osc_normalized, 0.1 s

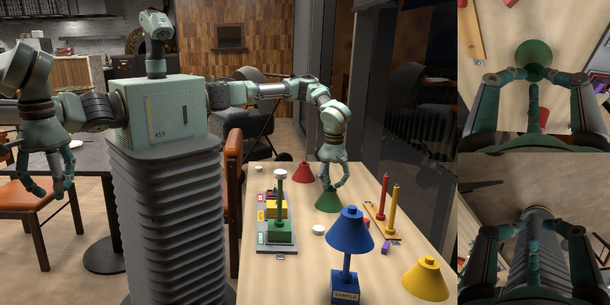R 354 -379 289, 0 0 -100, -99 -13 0, 33, tips 0 -25 147, 21 13 147, -21 12 147. L 399 439 87, 0 0 -100, -3 -100 0, 27, tips 0 23 145, 18 -10 144, -17 -10 144. Base. Camera 1052 -424 559, -78 53 -32, 57 82 -3

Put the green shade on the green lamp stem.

[0.000, 0.000, 0.000, 0.000, 0.000, 0.000, 0.53, 0.000, 0.000, 0.000, 0.000, 0.000, 0.000, 0.000, 0.000, 0.000, 0.000, 0.000, 0.000, 0.000, 0.000, 0.000, 0.50, 0.000, 0.000, 0.000, 0.000, 0.000, 0.000, 0.000, 0.000, 0.000, 0.000, 0.000, 0.000]
